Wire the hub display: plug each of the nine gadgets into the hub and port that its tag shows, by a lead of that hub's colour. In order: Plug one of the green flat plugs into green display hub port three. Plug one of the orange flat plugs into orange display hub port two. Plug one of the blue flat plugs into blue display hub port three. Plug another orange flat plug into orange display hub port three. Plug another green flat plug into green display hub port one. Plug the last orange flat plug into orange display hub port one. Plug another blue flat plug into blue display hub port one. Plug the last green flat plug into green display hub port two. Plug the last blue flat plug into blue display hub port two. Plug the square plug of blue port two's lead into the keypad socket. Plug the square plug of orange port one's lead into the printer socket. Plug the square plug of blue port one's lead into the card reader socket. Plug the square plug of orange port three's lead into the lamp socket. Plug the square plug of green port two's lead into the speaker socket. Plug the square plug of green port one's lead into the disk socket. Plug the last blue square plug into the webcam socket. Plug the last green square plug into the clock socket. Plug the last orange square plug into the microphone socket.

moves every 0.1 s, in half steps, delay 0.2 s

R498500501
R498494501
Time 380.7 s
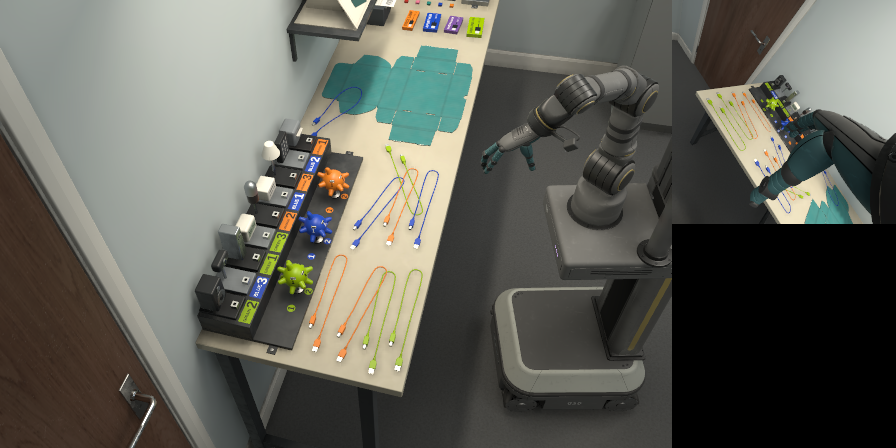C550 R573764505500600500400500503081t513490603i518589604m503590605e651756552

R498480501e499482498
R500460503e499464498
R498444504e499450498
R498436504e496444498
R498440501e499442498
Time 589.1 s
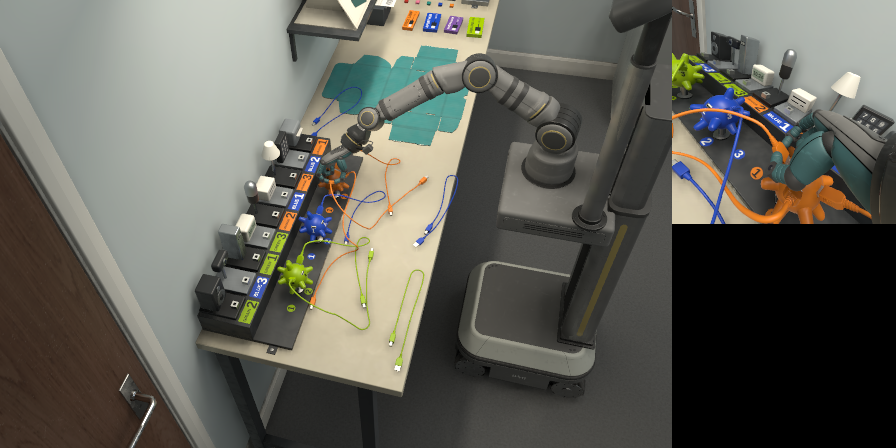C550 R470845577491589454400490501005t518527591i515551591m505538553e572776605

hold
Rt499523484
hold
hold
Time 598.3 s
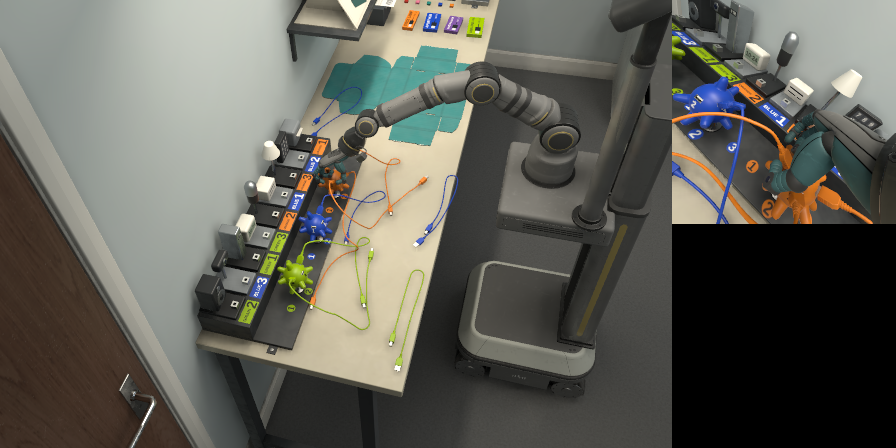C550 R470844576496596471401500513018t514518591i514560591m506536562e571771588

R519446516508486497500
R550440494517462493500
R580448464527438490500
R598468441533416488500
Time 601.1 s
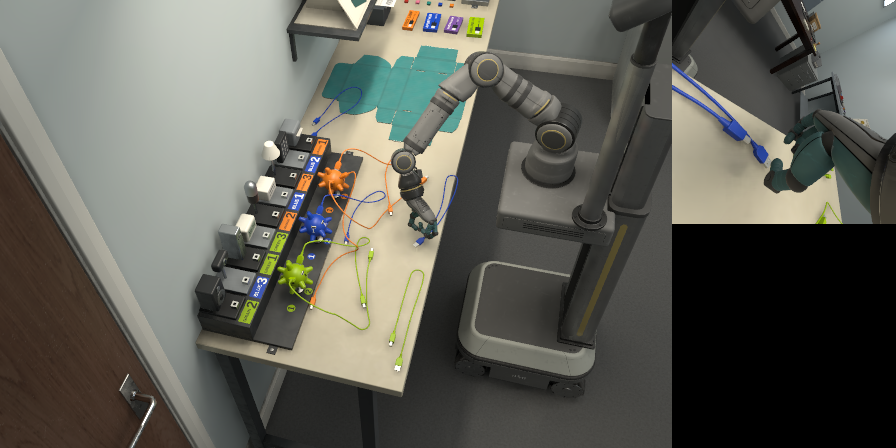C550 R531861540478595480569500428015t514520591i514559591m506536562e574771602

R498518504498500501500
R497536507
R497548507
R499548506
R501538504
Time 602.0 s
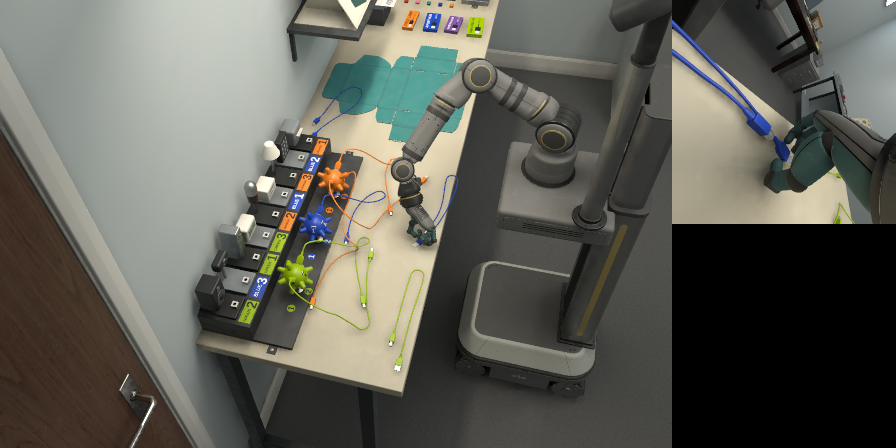C550 R530870540478595479569500427015t514520591i514559591m506536562e571777603

hold
Rt501503500i501496501
Rt501502500i501496501
Rt500502500i500496501
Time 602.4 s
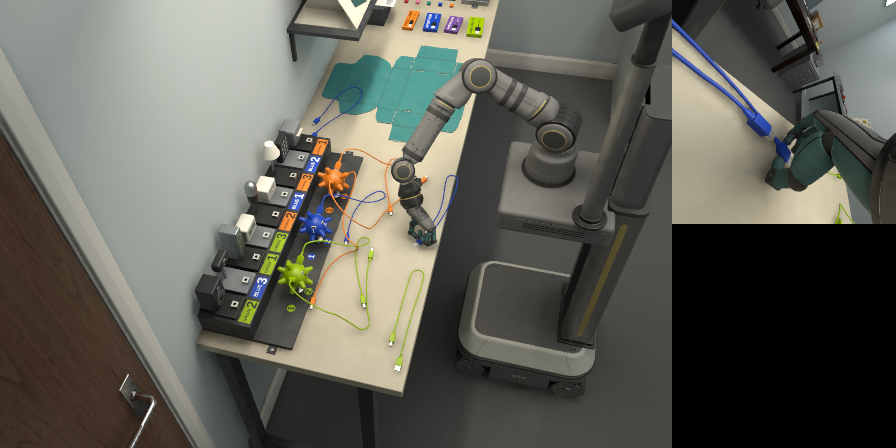C550 R531870540478595479569500428011t514523590i514556591m506536562e571777603

Rt500502500i500496501
Rt500503500i500496501
Rt500499500i500500501
Rt501502499i501497499
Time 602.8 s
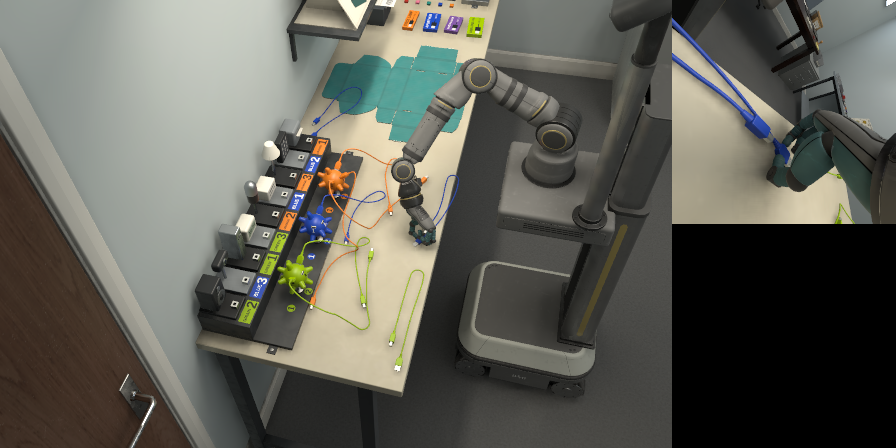C550 R531870540478595479569500427007t514525590i515552591m506536562e571777603

Rt501507497i501493497m500500497
Rt502510495i502490495
Rt501509496
R500498503t501510496i502490496m500500497
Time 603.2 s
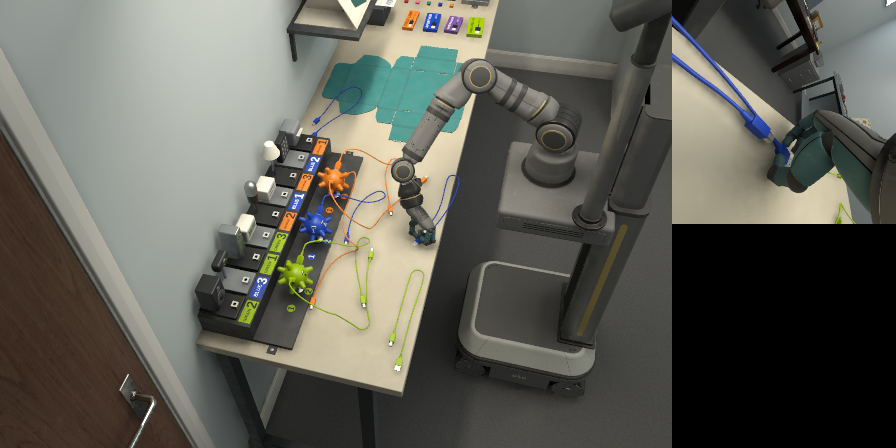C550 R531870540478595479569500427005t514526590i515551590m506536560e571777603

R500492503
R500482503m500500497
R500468500t501509496i501492496m500500497
R500446500t500505498i500495498
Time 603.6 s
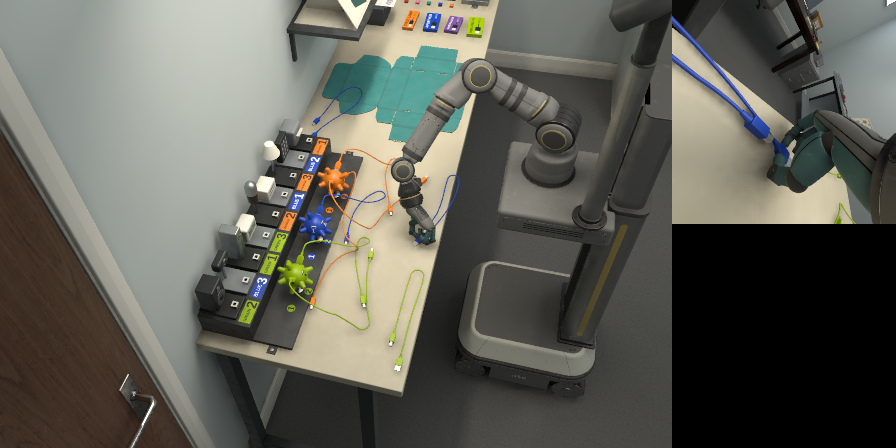C550 R530870541478595479569500427005t515526590i516551591m506537557e571777603

R501430502t500504498i500496498m500500498
R501430502m500501498
R501442502
R501464502499498498500
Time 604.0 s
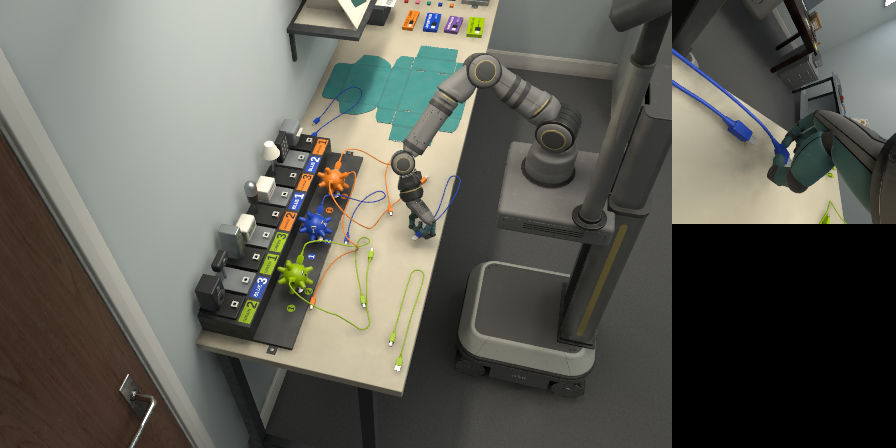C550 R530862540478595479569500427005t514526590i515551591m506537554e574773603

hold
hold
hold
hold
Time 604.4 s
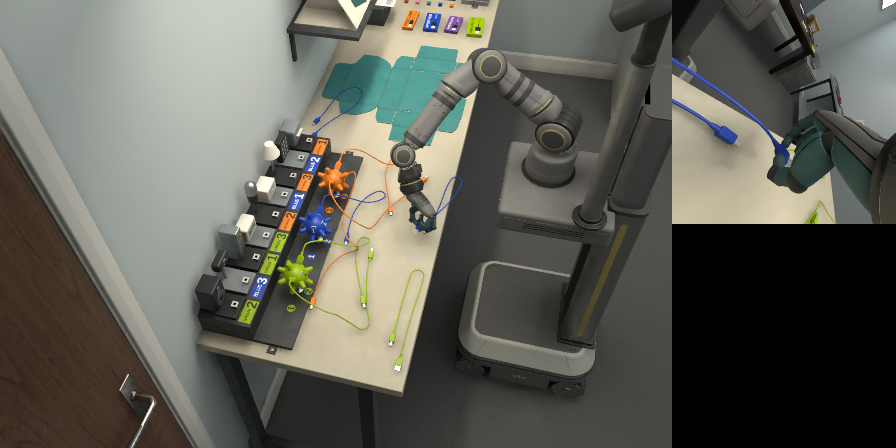C550 R531856540478595479569500428006t514526590i515551591m506538553e576769603

Re503496493
Re504486478
Re506476461
Re507472448
Re509470441
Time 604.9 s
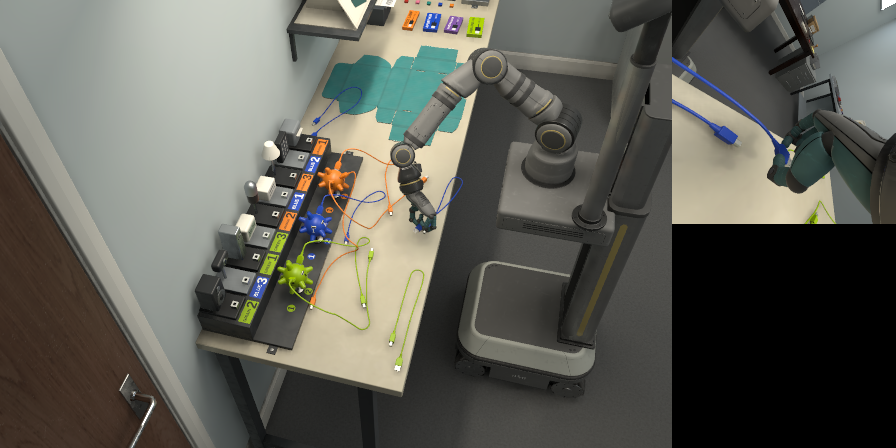C550 R531856540479595478569499428006t514526590i515551591m506538553e576769602

Re510474439
Re510478443
hold
hold
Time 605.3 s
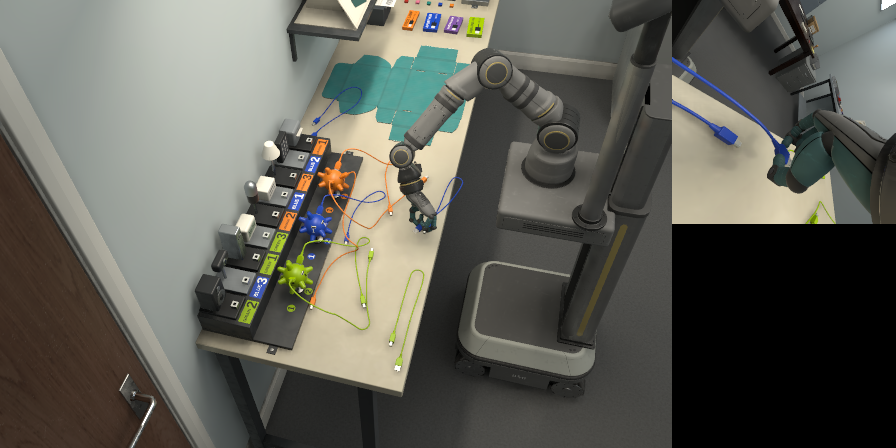C550 R531856540479595478569499428006t514526590i515551591m506538553e577764594

R498498501
hold
hold
hold
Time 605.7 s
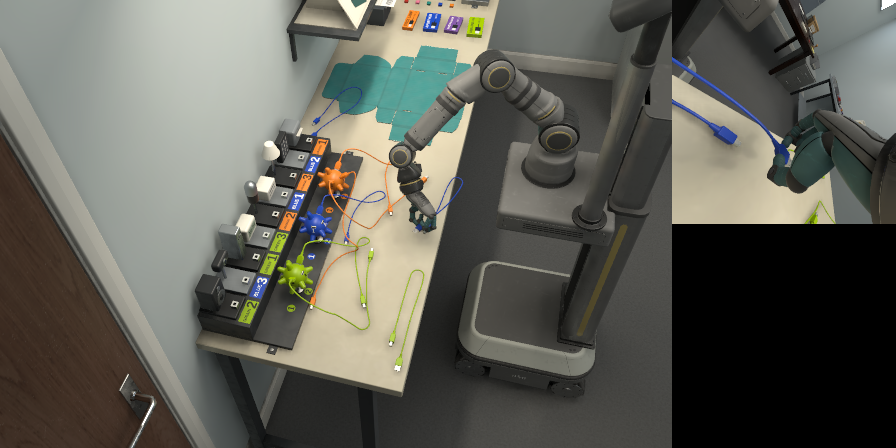C550 R531856540478595478569499428006t514526590i515551591m506538553e578763589

R501482509500512500500
R501464519500526500500
R502438533500546500500t501503499
R502418543500562500500
R501408549500572500500t501504499
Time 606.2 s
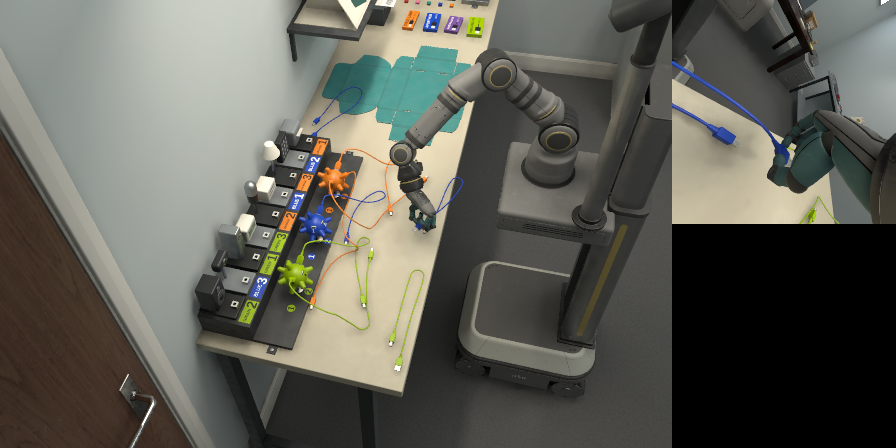C550 R530854541477595480566500425006t514526590i515551591m506538553e580761589

R499404553500576500500t501505498i501495497
R497406554500578500500t501506498
R496410555500578500500t500507498i501494497
R493414555500580500500t500508497i501493496
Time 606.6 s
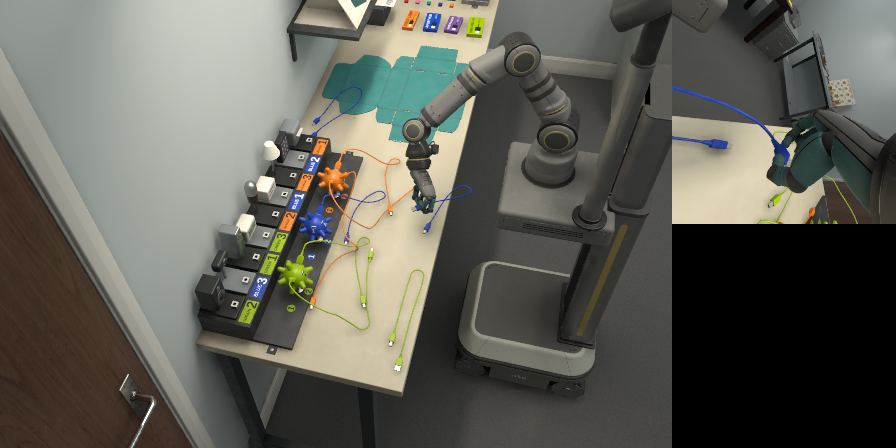C550 R530841548472595489536500407006t515526590i515550591m506538553e594751590

R491418556500580500500i501492496
R488418555498578501500
R488418558498578501500t500507497i501493496
R486418559500578500500t501504499i501496498
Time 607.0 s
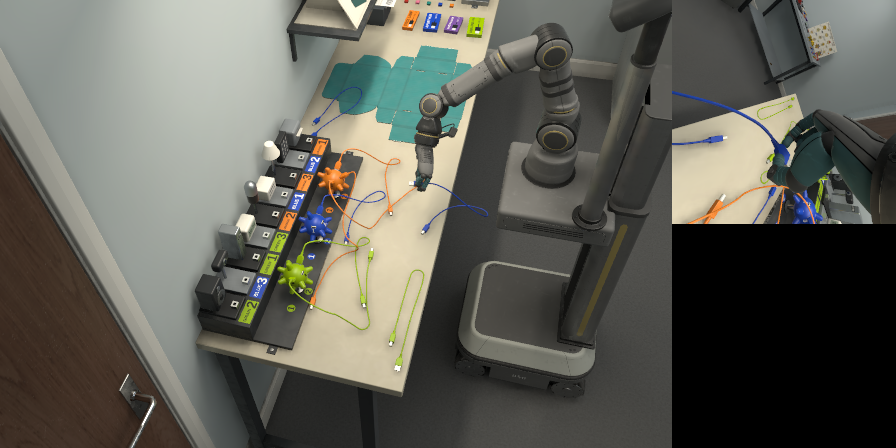C550 R529827557469595502493500400006t515526590i515550591m506538553e611744585

R486418562500578500500t500503499i500497498
R487416564500580500500
R487414567500580500500
R487412571500580500500
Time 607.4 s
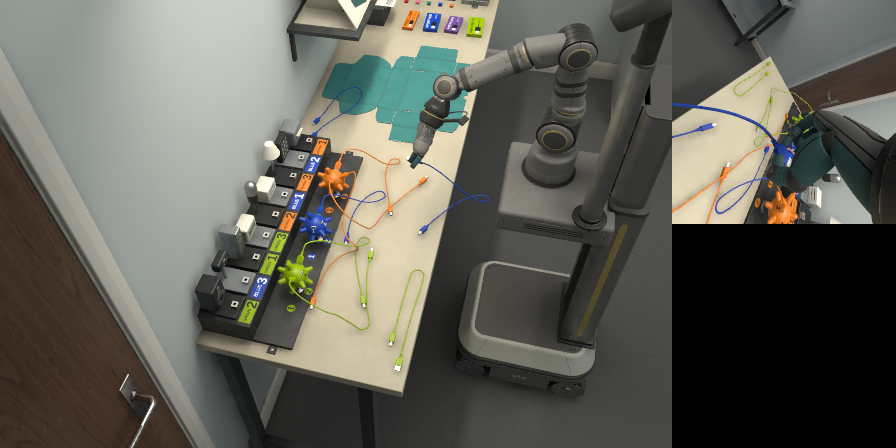C550 R528815567473595515453500412006t515526590i515550591m506538553e624743580

R489412573500580500500
R488408575498578501500
R492406577498578501500
R495402578500576500500
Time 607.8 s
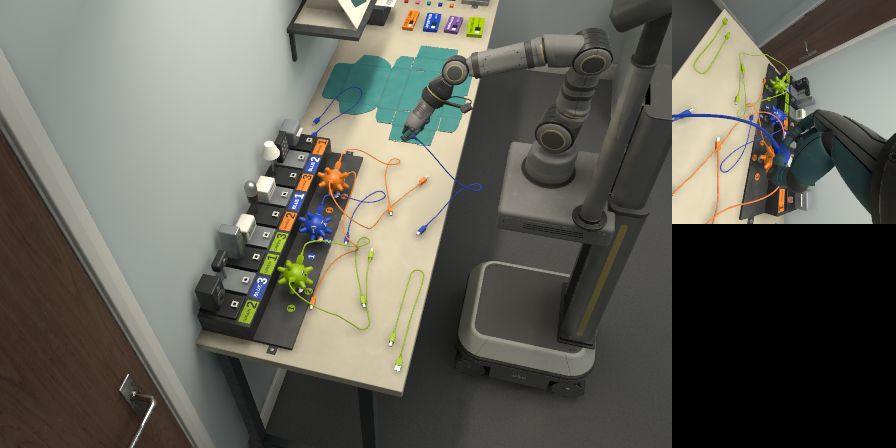C550 R526801578482595525420500440006t515526590i515551591m506538553e631743575

R499402580500574500500
R500400579500570500500
R502404578501566502500
R504418566501554502500i501496498
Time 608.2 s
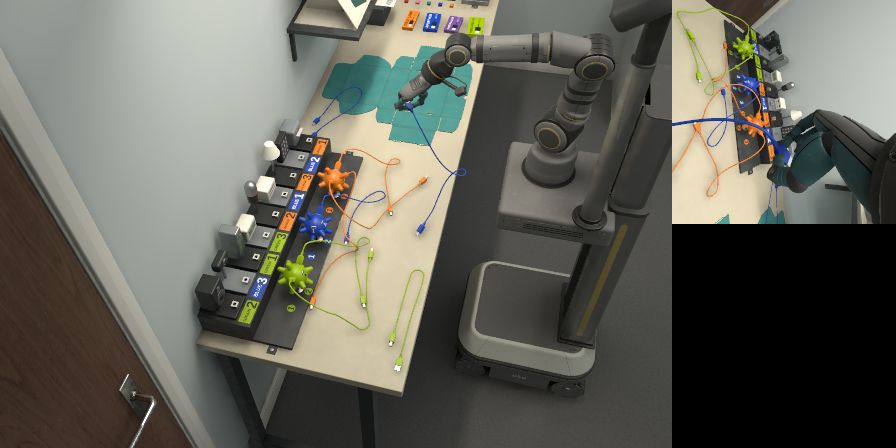C550 R526786590493595530403500476006t515526590i515551591m506538553e631744571

R505438551501540502500t501505498i501495498
R502462530500524500500t500503499i500497499
R500480517
hold
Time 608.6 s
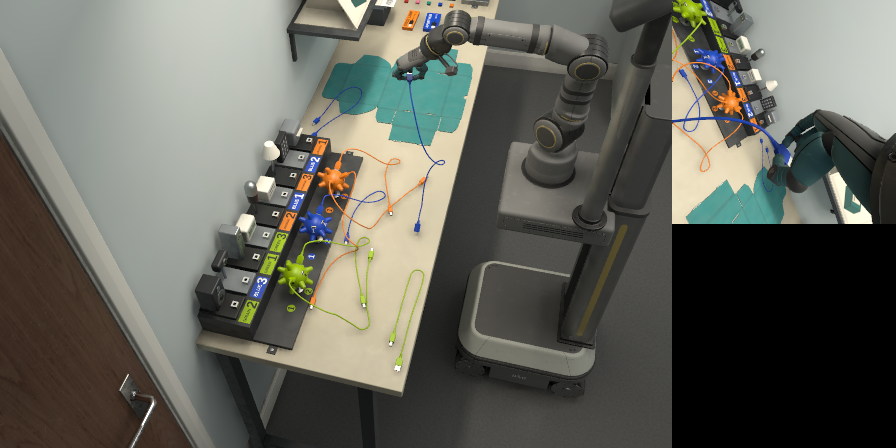C550 R527773600502595531400499507006t515526590i515551591m506538553e627744572

R498498504500502500500t500504499i501496498
R500500503
hold
hold
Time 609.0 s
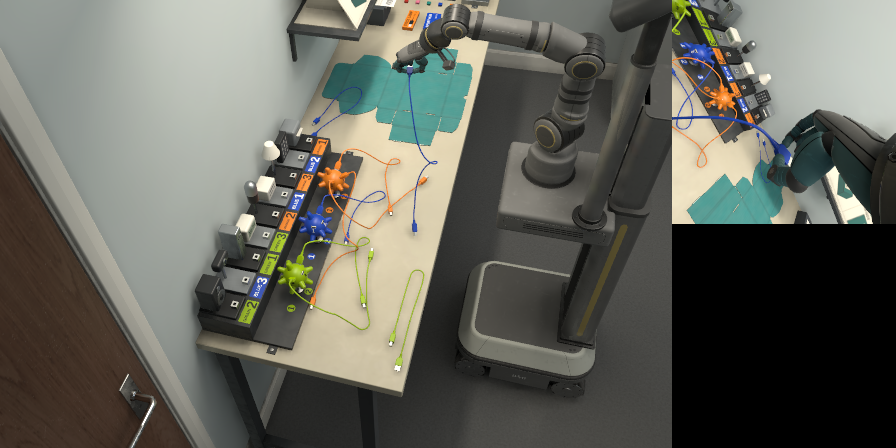C550 R527770602503595531401500513006t515526590i515551591m506538553e626743572

hold
hold
hold
hold
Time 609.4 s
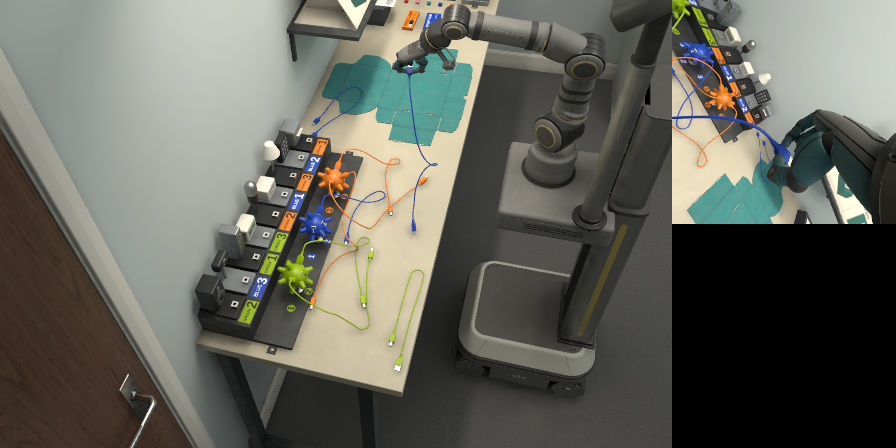C550 R527770602504595531401499513006t514526591i515551591m506538553e626743572

hold
hold
hold
hold
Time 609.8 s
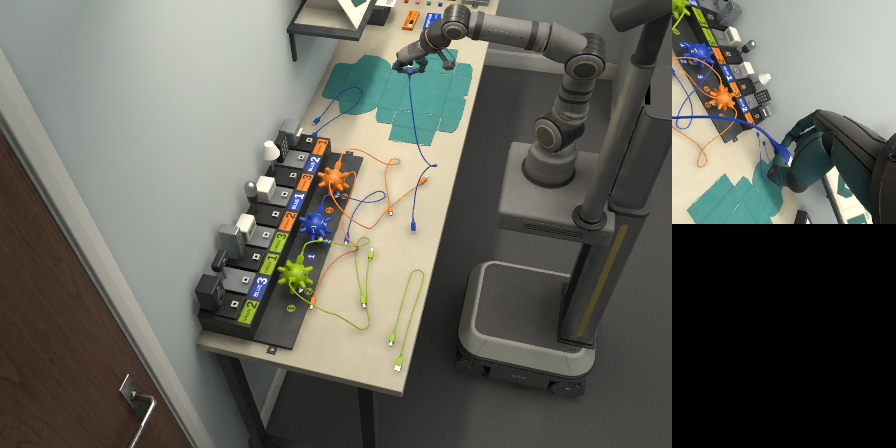C550 R527770602504595531401499513006t514526591i515551591m506538553e626743572

hold
hold
B500506500
B500518500
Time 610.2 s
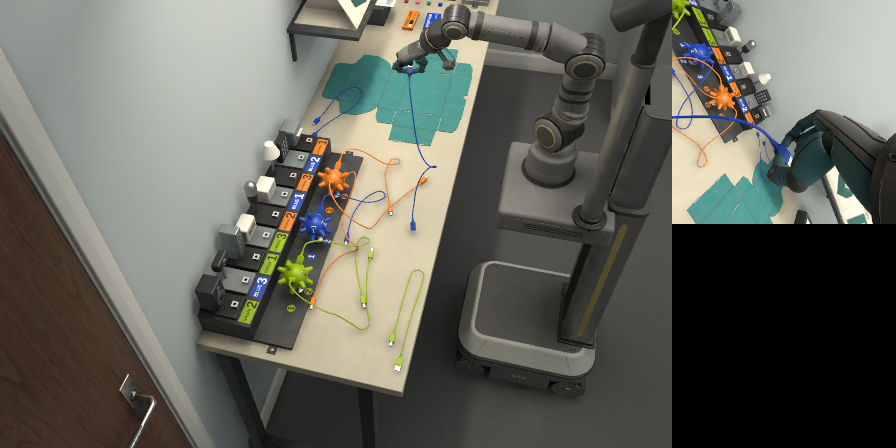C550 R527770602504595531401499513006t514526591i515551591m506538553e626743572

B500534500
B499547500
B499555500
B499559500
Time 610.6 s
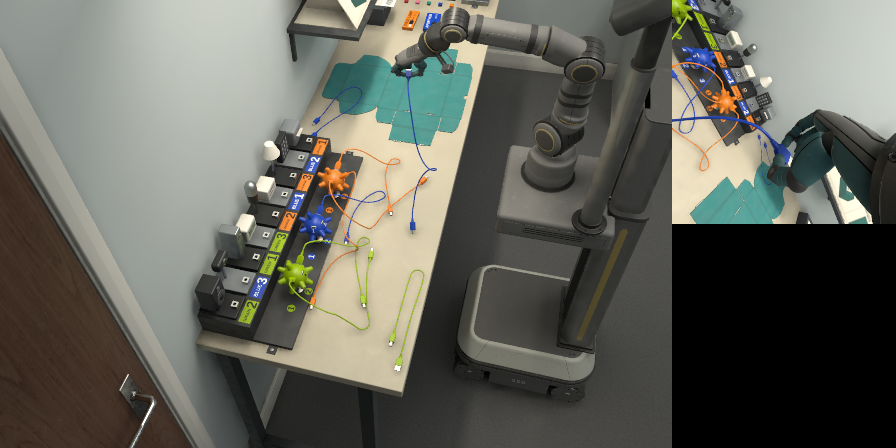C550 R525770596503595530401499513006t514526591i515551591m506538553e624743566

B500559500
B500555500
B500546500
B499534500
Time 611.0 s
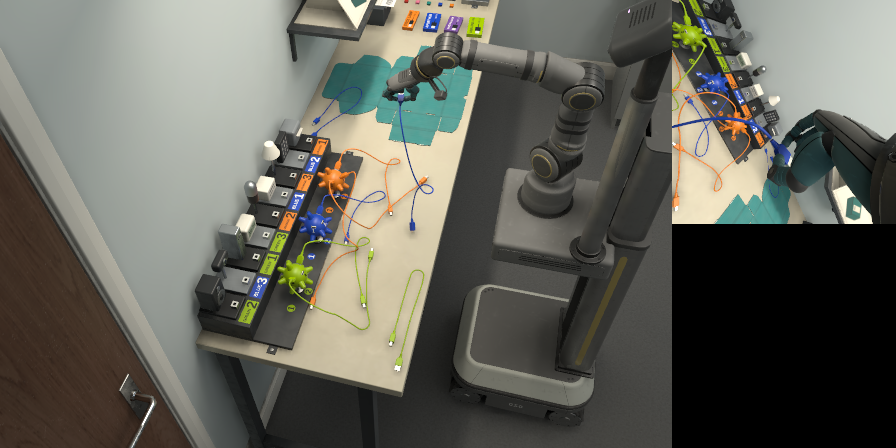C550 R518770572503595531401499513006t514526591i515551591m506538553e617743542

B499519500
hold
hold
hold
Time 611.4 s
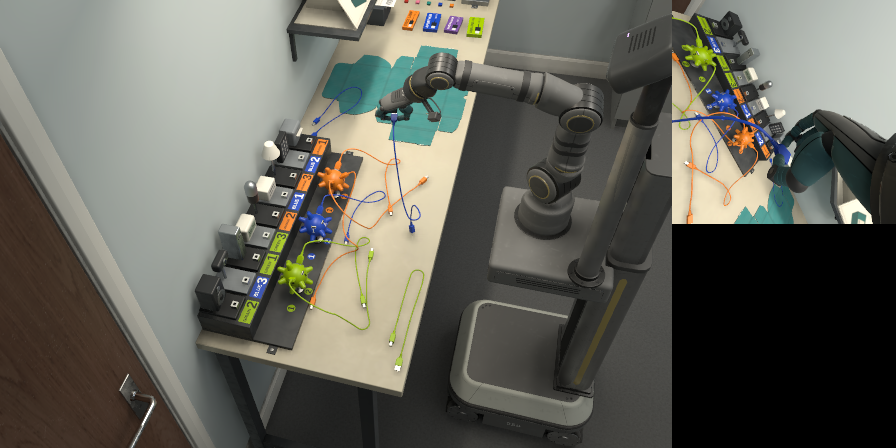C550 R514770557504595531401500513006t514526591i515551591m506538553e613743528

hold
hold
hold
hold
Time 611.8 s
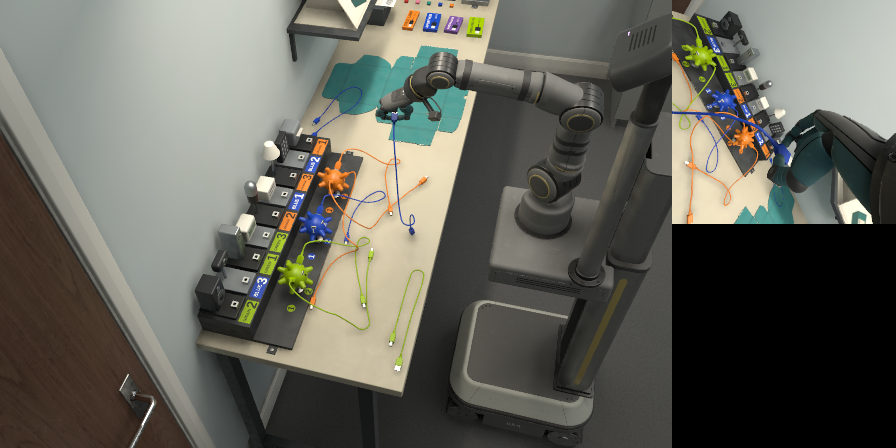C550 R514770558504595531401499513006t514526591i515551591m506538553e613743528

hold
hold
hold
hold
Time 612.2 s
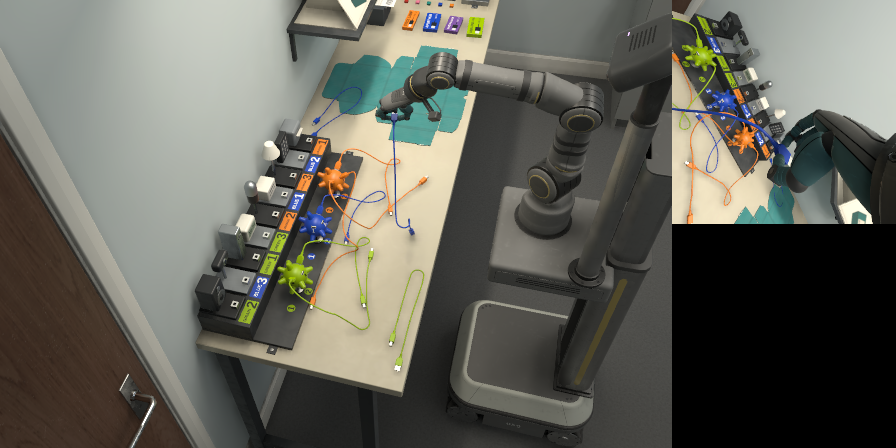C550 R514770558504595531401499513006t514526591i515551591m506538553e613743528

hold
hold
hold
hold
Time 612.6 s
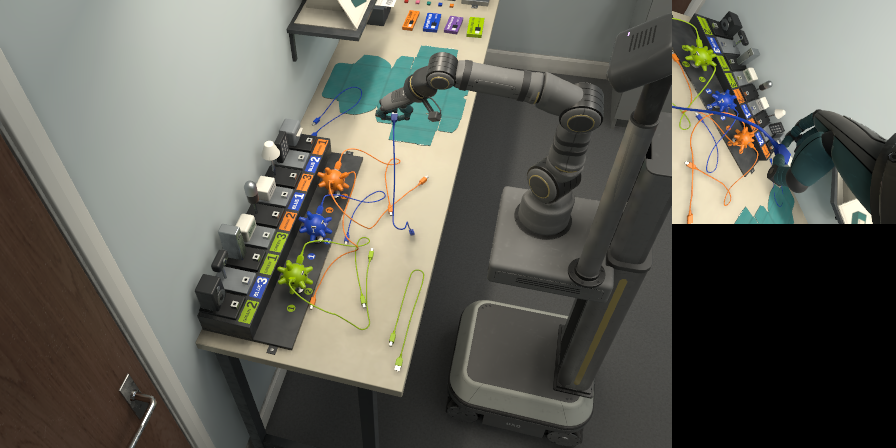C550 R514770557504595531401499513006t514526591i515551591m506538553e613743528

hold
hold
hold
hold
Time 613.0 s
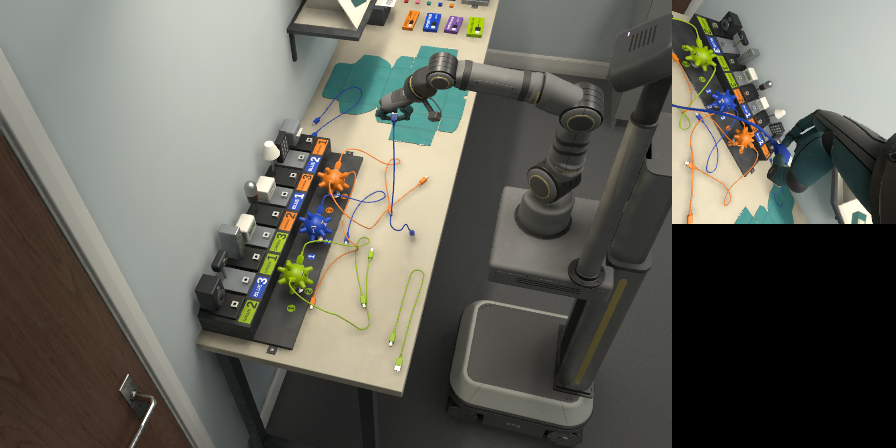C550 R514770557504595531401499513006t514526591i515551591m506538553e613743528

hold
hold
hold
hold
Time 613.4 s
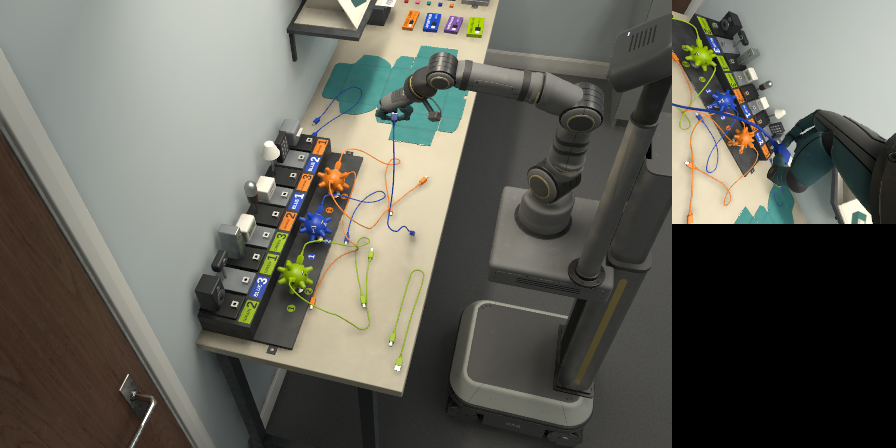C550 R514770557504595531401499513006t514526591i515551591m506538553e613743528

hold
hold
hold
hold
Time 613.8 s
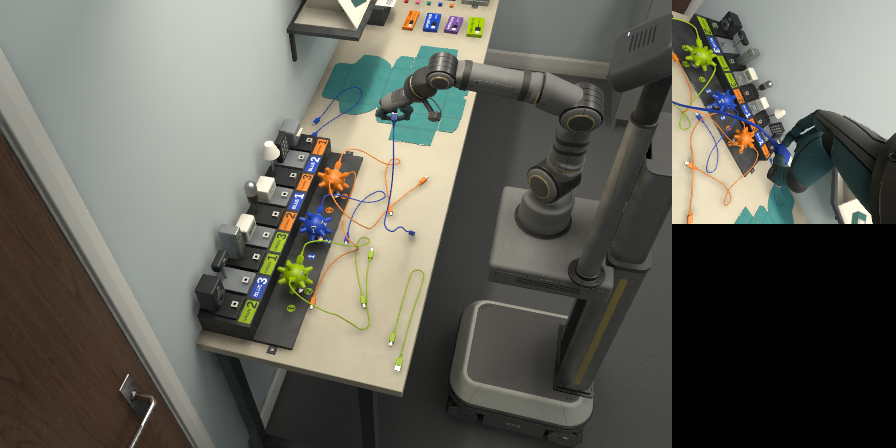C550 R514770557504595531401499513006t514526591i515551591m506538553e613743528

hold
hold
hold
hold
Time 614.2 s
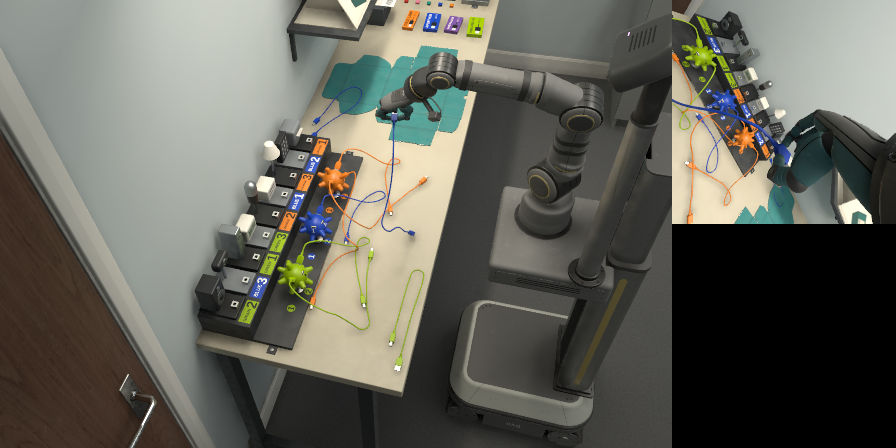C550 R514770557504595531401499513006t514526591i515551591m506538553e613743528

hold
hold
hold
hold
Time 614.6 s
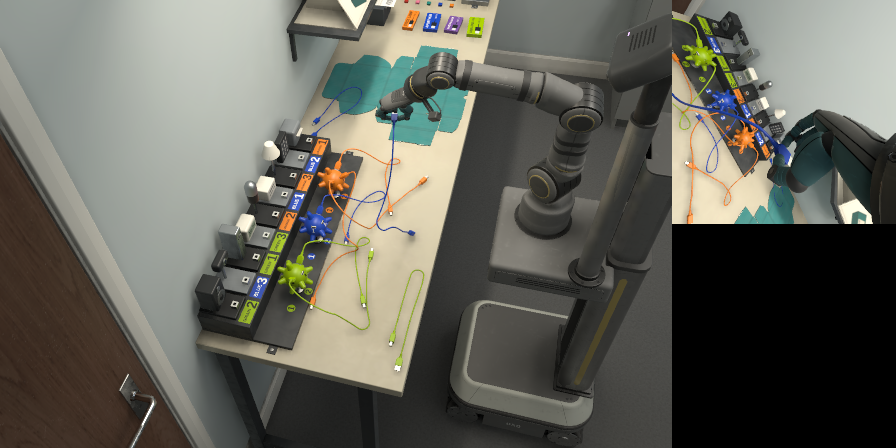C550 R514770557504595531401499513006t514526591i515551591m506538553e613743528

hold
hold
hold
hold
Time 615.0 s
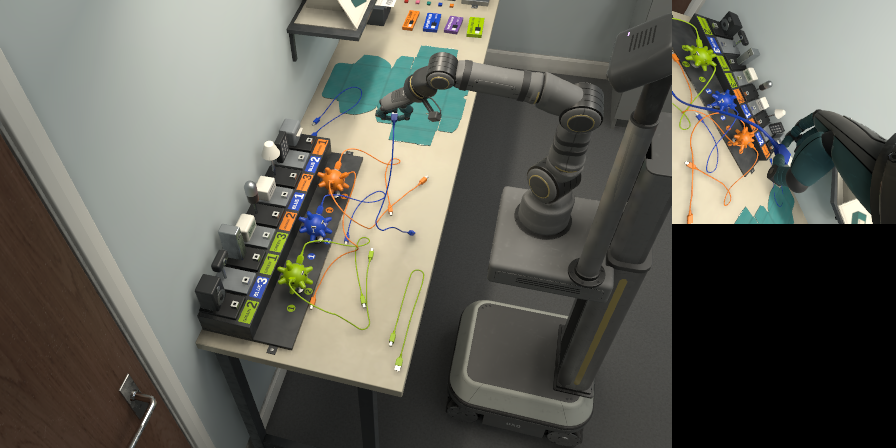C550 R514770557504595531401499513006t514526591i515551591m506538553e613743528

hold
hold
hold
hold
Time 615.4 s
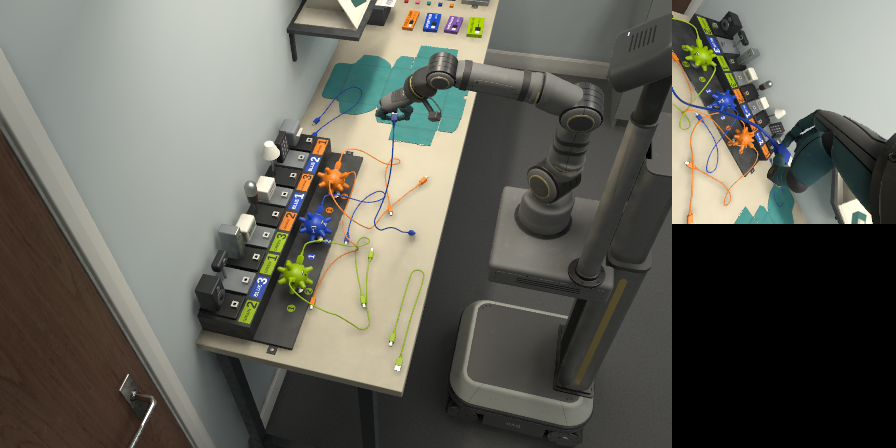C550 R514770557504595531401499513006t514526591i515551591m506538553e613743528

hold
hold
hold
hold
